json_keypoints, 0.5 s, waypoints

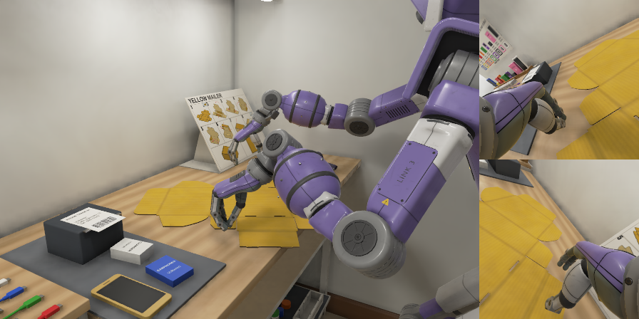R 680 -155 847, -10 -5 -99, 86 50 -12, 68, tips 15 5 124, 21 88 125, 4 88 125, -12 89 121. L 513 247 823, 9 5 -99, -86 -49 -10, 0, tips 15 -41 124, 22 -51 126, 4 -50 125, -12 -51 122. Base. Camera 84 930 1214, 48 -83 -28, -86 -50 0
{"right": {"points": [692.3, -149.2, 966.1, 642.2, -177.1, 852.0, 717.5, -133.4, 841.8], "thumb": [14.9, 5.3, 124.2], "index": [21.1, 87.9, 125.1], "middle": [3.8, 88.0, 125.4], "ring": [-12.3, 88.8, 121.4]}, "left": {"points": [502.5, 241.3, 942.6, 504.7, 242.3, 822.2, 521.9, 252.1, 824.3], "thumb": [14.8, -41.4, 123.9], "index": [21.6, -51.2, 125.7], "middle": [4.4, -49.5, 125.2], "ring": [-12.3, -50.9, 121.8]}, "base": [0.0, 0.0, 0.000]}

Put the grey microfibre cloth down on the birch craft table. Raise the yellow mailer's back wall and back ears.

{"right": {"points": [699.4, -144.7, 917.0, 650.3, -172.6, 802.4, 725.6, -129.0, 793.0], "thumb": [15.0, 5.1, 124.2], "index": [21.0, 88.5, 125.3], "middle": [3.7, 88.5, 125.2], "ring": [-12.7, 88.2, 122.1]}, "left": {"points": [501.9, 241.3, 912.0, 504.4, 242.3, 791.6, 521.6, 252.2, 793.7], "thumb": [15.7, -44.4, 123.0], "index": [20.8, -48.1, 124.4], "middle": [4.4, -49.4, 124.5], "ring": [-12.3, -51.6, 121.7]}, "base": [0.2, 0.1, 0.000]}
